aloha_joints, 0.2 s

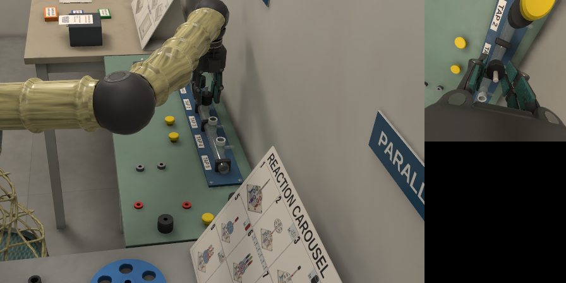R joints 104 22 83 94 -77 -88 -33, 743 58 97, 0 1 -100, 97 23 0, 39. Torso joints 471. Camera 616 -1268 881, 9 81 -58, 100 -7 7
[1.822, 0.387, 1.452, 1.637, -1.337, -1.529, -0.570, 0.34, 0.471]

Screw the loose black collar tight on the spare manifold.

[1.804, 0.387, 1.474, 1.637, -1.351, -1.545, -0.827, 0.20, 0.472]
